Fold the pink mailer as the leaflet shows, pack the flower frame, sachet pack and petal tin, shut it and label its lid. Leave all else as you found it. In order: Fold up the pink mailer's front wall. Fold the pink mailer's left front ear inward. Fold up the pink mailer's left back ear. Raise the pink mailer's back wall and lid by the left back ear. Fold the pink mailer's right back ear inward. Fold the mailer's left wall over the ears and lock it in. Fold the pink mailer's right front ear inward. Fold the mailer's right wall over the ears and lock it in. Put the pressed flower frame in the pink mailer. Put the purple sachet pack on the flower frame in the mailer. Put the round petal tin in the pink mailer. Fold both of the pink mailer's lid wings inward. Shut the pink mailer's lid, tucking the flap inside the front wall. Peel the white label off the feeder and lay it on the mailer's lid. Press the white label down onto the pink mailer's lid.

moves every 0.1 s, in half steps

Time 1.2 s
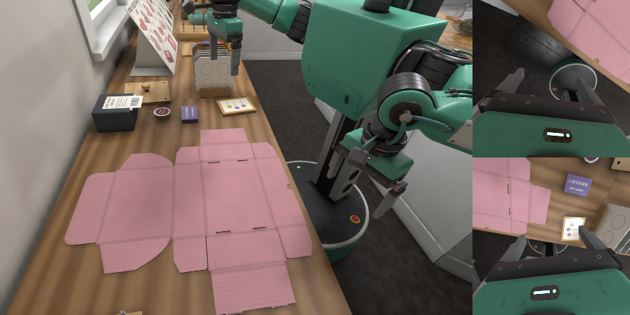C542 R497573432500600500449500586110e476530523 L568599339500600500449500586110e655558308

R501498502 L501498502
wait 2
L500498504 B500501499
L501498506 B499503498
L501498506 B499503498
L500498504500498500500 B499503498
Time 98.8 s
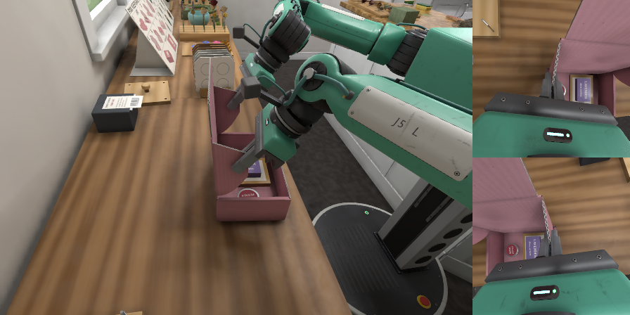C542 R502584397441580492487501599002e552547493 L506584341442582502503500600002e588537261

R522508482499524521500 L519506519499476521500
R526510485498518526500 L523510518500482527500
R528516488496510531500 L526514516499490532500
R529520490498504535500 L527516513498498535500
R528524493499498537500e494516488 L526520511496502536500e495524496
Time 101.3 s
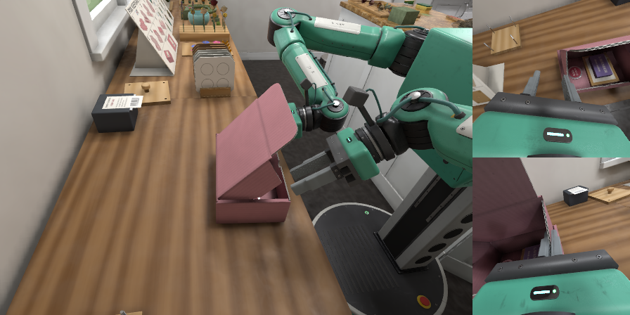C542 R515596394402520500501506600002e546557480 L532582332425566497523530593046e607527249

L481454494469536462500
L481456498472538463500
L480456501472538463500
L479458507473538465500
L472462524477542464500
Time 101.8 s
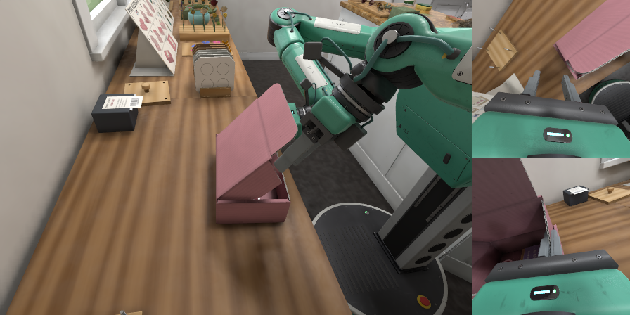C542 R515596394402519500501506600002e546557479 L526570331451587498564537567046e605516256

L466466538483546464500
L465468545486546464500e436488569
L465470550485546467500e433490579
L473482566488544468500e429500588
L482498583492540468500e428510596
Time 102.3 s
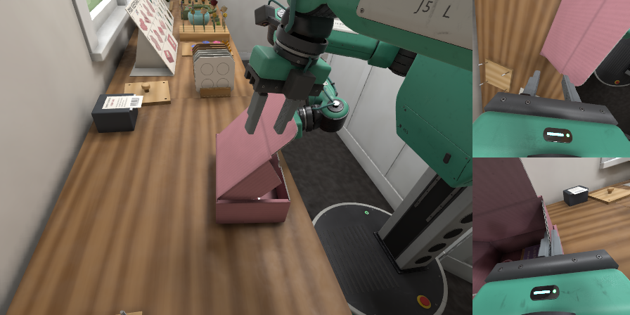C542 R515596394402519500501506600002e546557479 L517562345482598500594517528046e588514276

L490514604496536471500e428516605
L496522610498532474500e435522605
L500518570499520485500
L502506521
hold
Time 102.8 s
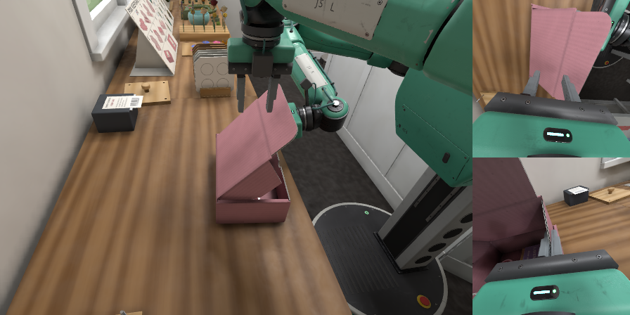C542 R515596394402519500501506600002e545557479 L515566365502600499600498505046e576517296

hold
L502498499
hold
L509504495
L520516490
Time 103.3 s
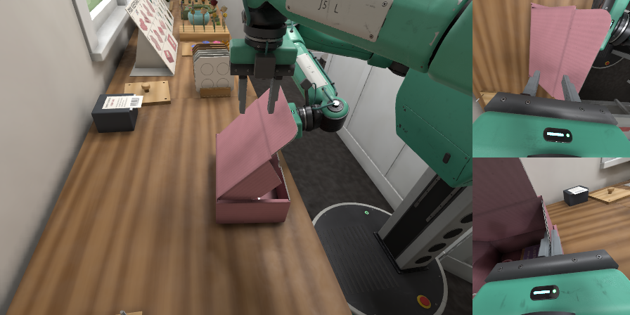C542 R515596394402519500501506600002e546557479 L516567364501600499600499505046e576517295

L529526490
L527528495
L522530500
L520536499
L513542500e496514493
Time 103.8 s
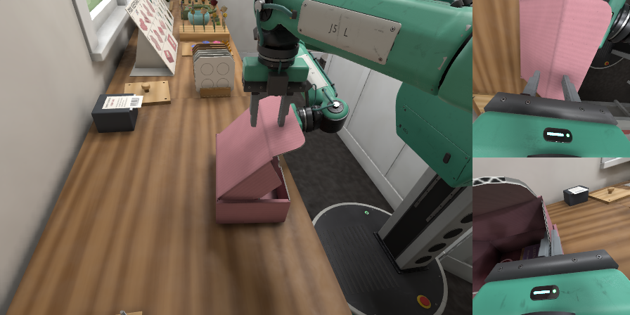C542 R515597394402519500501506600002e545558479 L523574364501600500600499506047e577519289

L506542499e495514496
L496536497e493516499
L489532497e490516503
L483528498499500507500
L479528498498500514500
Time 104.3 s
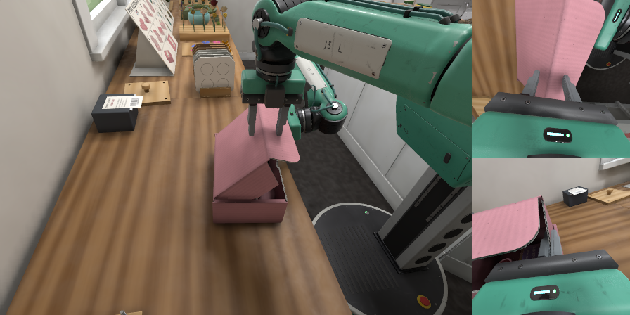C542 R514597395402518501502505600002e545558479 L521579363500600500600500505048e577521289

L479530498498500523490
L480532497498500535500
L480532497497498542484
L481534498497498542500e515488486
L485534501497498533500
